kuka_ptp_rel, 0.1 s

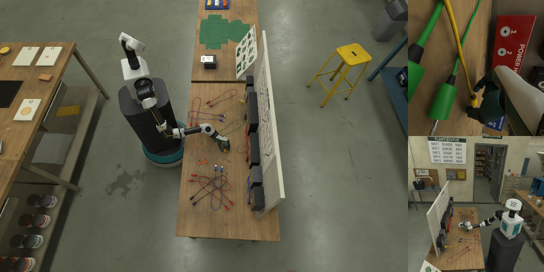R joints 7 33 83 -19 -53 3, 465 -585 12, -7 -76 -64, 100 -9 0, 19, tips 14 23 124, 15 71 125, 6 43 74, -10 40 66, -22 39 59. Torso joints 324. Base. Camera 172 -1221 1562, 10 46 -88, 95 -30 -5

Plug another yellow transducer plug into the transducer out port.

GRIP(17.0)
SET_thumb({thumb_x 0.6, thumb_y 3.4, thumb_z 0.0})
SET_index({index_x 0.0, index_y -2.4, index_z 0.0})
